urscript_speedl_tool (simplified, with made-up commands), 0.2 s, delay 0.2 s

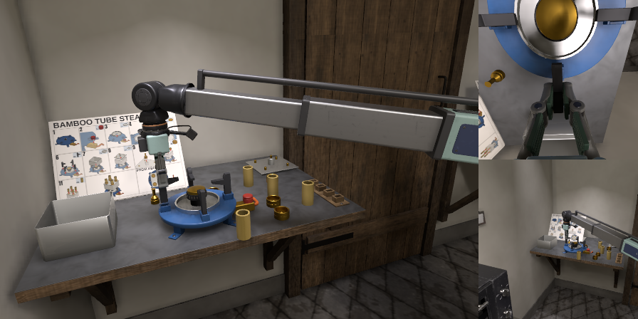R -224 301 767, 0 100 0, 33 0 -94, 12. Base. Camera 430, -2 31 95, 100 5 0

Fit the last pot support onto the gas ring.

speedl(in_tool([0.003, 0.003, 0.049, 0.00, 0.00, 0.00]), a=5)
rq_move(255)
set_base([0.000, 0.000, 0.00])
